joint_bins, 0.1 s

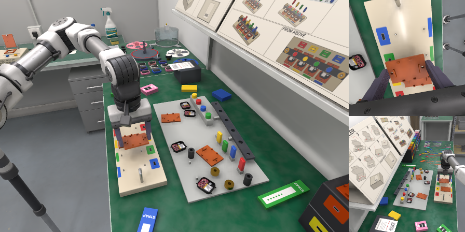R joints -53 107 83 124 73 86 16, 621 -77 74, 1 0 -100, -100 -4 -1, 73. Torso joints 573. Base. Camera 601 -566 506, 23 77 -59, 95 -30 -2

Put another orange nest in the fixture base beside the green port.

128 126 131 131 131 125 129 156 128 128 128 128
